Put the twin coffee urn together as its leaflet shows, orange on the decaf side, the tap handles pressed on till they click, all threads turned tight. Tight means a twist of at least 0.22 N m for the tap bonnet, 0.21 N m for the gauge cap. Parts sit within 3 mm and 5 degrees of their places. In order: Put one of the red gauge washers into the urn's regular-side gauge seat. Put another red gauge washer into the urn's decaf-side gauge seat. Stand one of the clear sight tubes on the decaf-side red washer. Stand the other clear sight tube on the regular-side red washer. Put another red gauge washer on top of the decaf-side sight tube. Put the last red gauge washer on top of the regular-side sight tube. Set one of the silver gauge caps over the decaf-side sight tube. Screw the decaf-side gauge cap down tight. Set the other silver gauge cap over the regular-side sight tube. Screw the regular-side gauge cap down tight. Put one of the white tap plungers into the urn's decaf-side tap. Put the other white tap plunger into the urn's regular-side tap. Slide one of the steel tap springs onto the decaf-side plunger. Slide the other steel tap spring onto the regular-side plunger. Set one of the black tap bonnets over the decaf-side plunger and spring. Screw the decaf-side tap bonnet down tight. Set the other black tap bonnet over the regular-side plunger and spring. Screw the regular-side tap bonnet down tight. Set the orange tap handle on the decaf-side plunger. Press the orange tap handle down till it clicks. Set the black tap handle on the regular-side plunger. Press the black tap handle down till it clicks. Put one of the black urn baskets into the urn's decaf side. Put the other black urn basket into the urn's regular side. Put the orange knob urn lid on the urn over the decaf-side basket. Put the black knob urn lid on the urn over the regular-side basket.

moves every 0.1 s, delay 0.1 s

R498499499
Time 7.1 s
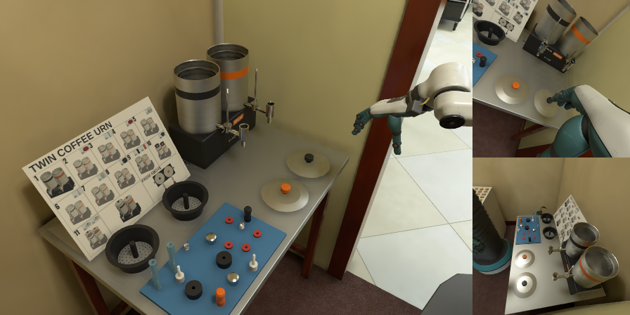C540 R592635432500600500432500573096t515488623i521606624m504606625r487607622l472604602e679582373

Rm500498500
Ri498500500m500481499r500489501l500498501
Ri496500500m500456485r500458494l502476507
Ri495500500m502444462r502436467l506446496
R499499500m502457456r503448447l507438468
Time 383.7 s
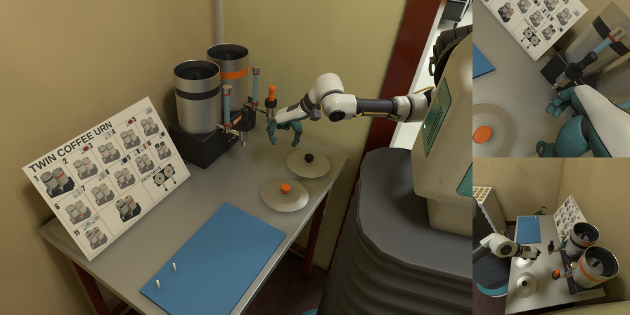C540 R540667473500600500405500532047t515516624i523577626m507578625r490541566l478539560e643625457

R500511483500498500500
R501520470500495500500
R502528460500492500500
R503534456500490499500
R503536458500491499500
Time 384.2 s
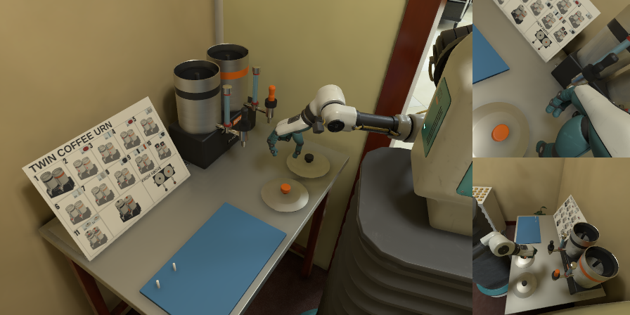C540 R541674463499600500403500526047t515516624i523577626m507578625r490541566l478539560e642636440

R502532471500494500500
R500525485500497500500
R500515496
hold
hold
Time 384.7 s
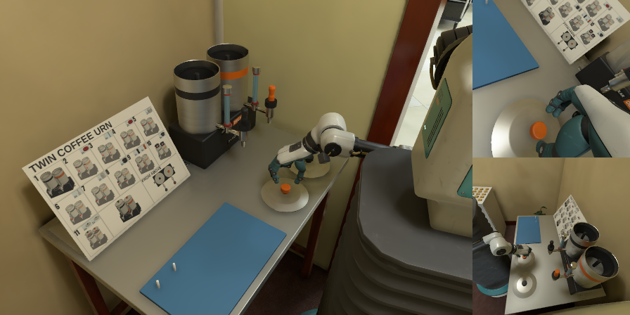C540 R542688451500600500401500517047t515516624i523577626m507578625r490541566l478539560e639643419

hold
hold
R499506499
R499514499
R499520500
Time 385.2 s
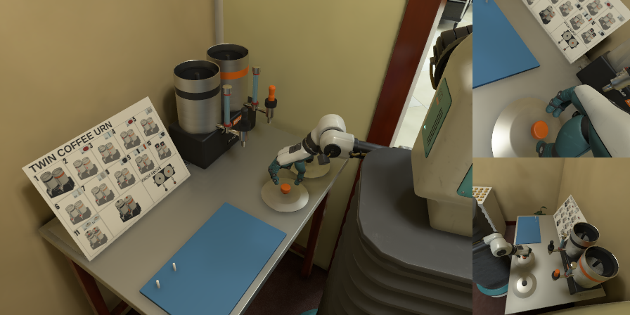C540 R542690451500600500401500517047t515516624i523577626m507578625r490541566l478539560e639643419

R499518500
R499512499
hold
hold
hold
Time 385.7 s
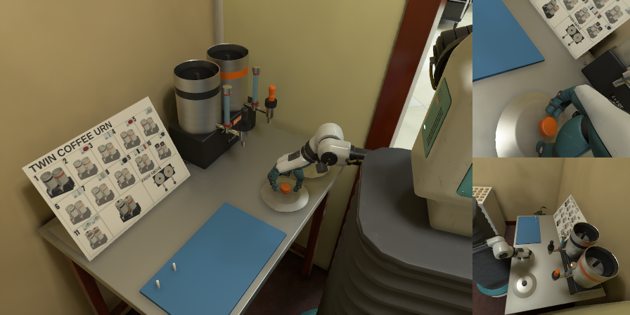C540 R542697451500600500401500517047t515516624i523577626m507578625r490541566l478539560e638644417

Rt500505500i500495500m500495500
hold
Rt500505500i500495500
Rt500504500i500495500m500495500
Rt500504500i500495500m500495500
Rt500504500i500495500
